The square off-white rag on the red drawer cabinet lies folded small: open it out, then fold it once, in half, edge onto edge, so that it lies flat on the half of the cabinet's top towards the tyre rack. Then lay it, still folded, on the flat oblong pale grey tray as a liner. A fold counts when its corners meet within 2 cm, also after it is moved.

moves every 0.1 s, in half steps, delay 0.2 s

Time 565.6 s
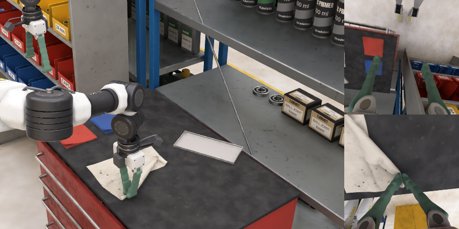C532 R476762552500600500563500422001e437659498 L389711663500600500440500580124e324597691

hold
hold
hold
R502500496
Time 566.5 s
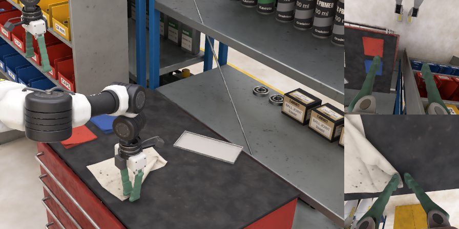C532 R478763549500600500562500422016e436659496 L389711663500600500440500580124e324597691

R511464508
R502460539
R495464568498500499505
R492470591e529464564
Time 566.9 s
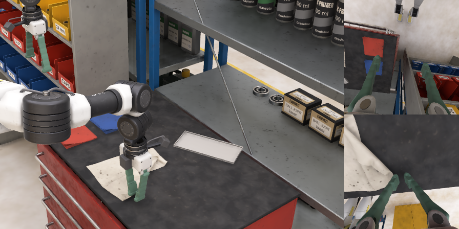C532 R482757548500600500563500422016e437657498 L389711663500600500440500580124e324597691

R490476603499500502513
R489476605
R489478605
R489476605
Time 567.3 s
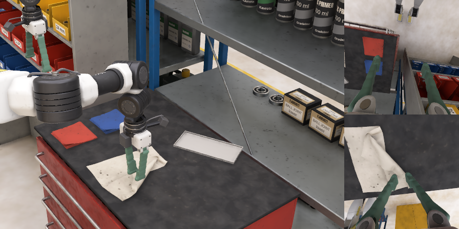C532 R480751568500600499562499422030e443650513 L389711663500600500440500580124e324597690

R489476605e514474585
R490476603
R491476602
R489480596
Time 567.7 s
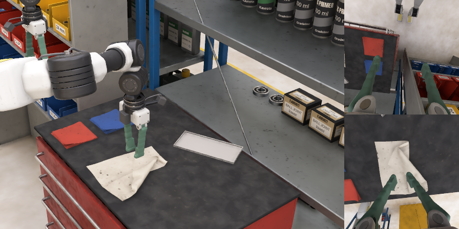C532 R477746590500600499562499422030e447645532 L389710663500600500440500580124e324597690

R492482582503498499500
R494486558
R498490533
R498496512
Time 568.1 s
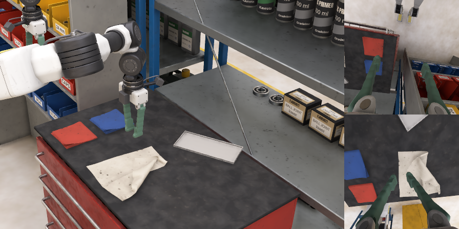C532 R475742609500600499563500422030e448643547 L389711663500600500440500580124e324597690

R499500502500500500500
hold
hold
hold
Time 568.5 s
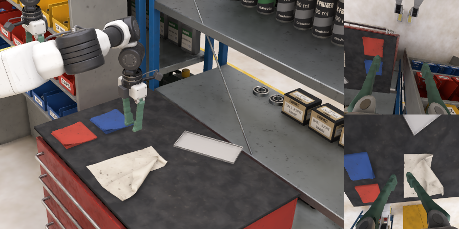C532 R475741612500600500563500422030e448643549 L389711663500600500440500580124e324597690

R505510491500498500494
R510522478500494500485
R516538461500490500500
R520550450500486500500
R522558442500484500500e504524459
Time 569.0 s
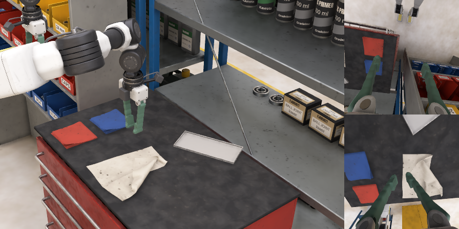C532 R476744609500600500565500424016e449645545 L389711663500600500440500580124e324597690

R521560443501484498500e502522458
R516558457501488498500
R512550470500492500500
R506538485500496500500
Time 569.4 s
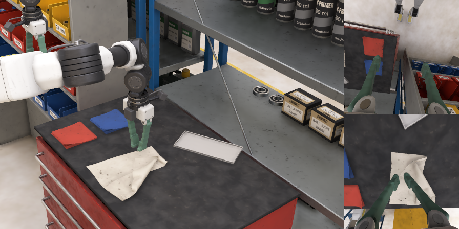C532 R481756597500600500573500432015e449651538 L389711663500600500440500580124e324597691

R503524495
R500512500
hold
hold
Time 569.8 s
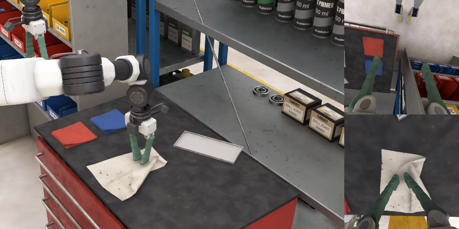C532 R482764594500600500575500434015e450654537 L389711663500600500440500580124e324597691

hold
hold
R500504500
R500506500
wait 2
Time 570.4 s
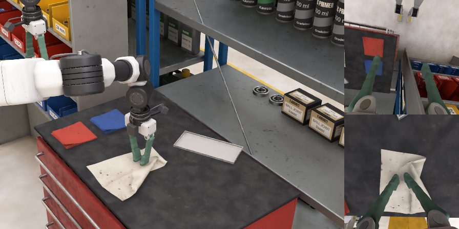C532 R482764595500600500575500434015e450654537 L389711663500600500440500580124e324597691

R500508500
R500508500500500500493
R500508500500500500493
R500506500500500500493
hold
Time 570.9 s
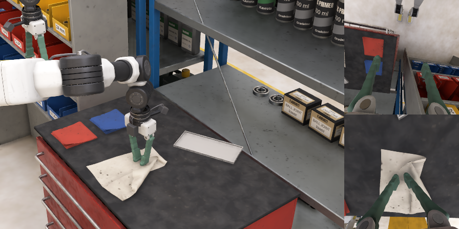C532 R482764595500600500575500434010e450654537 L389711663500600500440500580124e324597691

R501506498500500500495
hold
R501506498
hold
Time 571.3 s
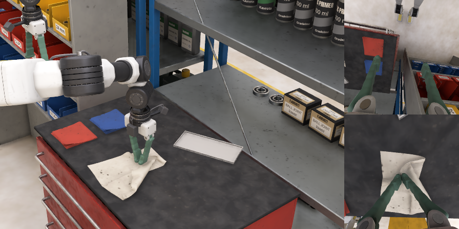C532 R482764595500600500575500434000e450654537 L389711663500600500440500580124e324597691

hold
R501508498
hold
hold
R501508498500500500516
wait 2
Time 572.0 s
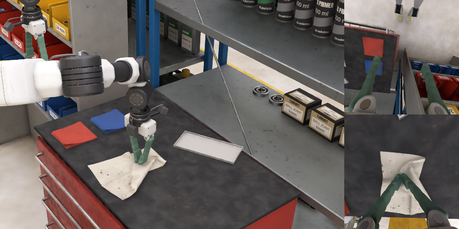C532 R482764595500600501575500434000e450654537 L389711663500600500440500580124e324597691

hold
hold
hold
hold
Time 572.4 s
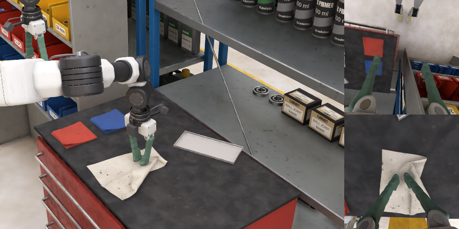C532 R482764595500600501575500434015e450654536 L389711663500600500440500580124e324597691

hold
R498510499497500501493
R498510499497500501493
R500510500500500500492
R501510498500500500494
hold
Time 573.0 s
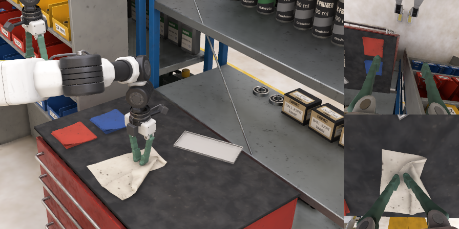C532 R482764595500600500575500434006e450654537 L389711663500600500440500580124e324597691

hold
hold
R501510498
hold
hold
R502508496
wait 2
R501510498
hold
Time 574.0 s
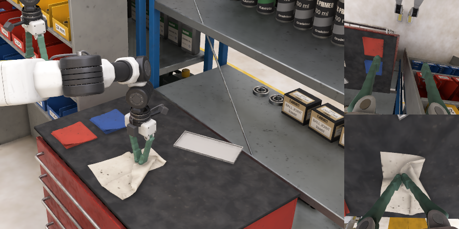C532 R482764595500600500575500434001e450654537 L389711663500600500440500580124e324597691

hold
hold
hold
hold
hold
R501508498
hold
hold
R501510498
hold
hold
hold
hold
hold
hold
hold
R501508498
hold
R501510498
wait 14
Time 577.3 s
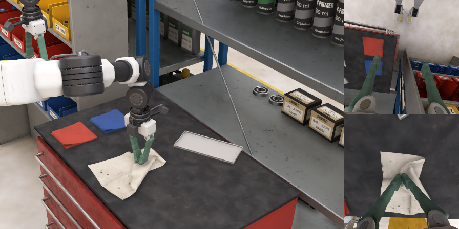C532 R482764595500600500575500434001e450654537 L389711663500600500440500580124e324597691

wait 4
R506498494500498500500
R513484489500496500500
R522466485500492500500
R529450479500488500495
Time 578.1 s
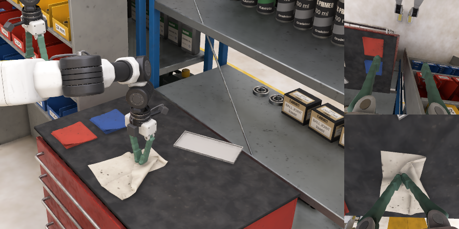C532 R483763594500600500576500435001e450654536 L389711663500600500440500580124e324597691

R538446472500486500500
R545450467498486499500
R549464463497486501500
R553476460499486502500
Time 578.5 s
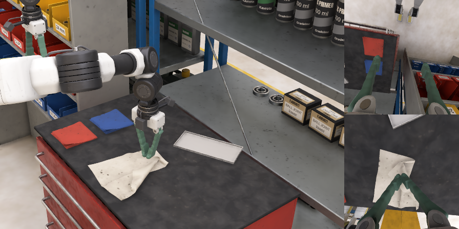C532 R491752588501600500582500443000e448649534 L389710663500600500440500580124e324597691

R557490458500486500500
R558504456498486499500
R558518456498486499500
R557526458498486499500
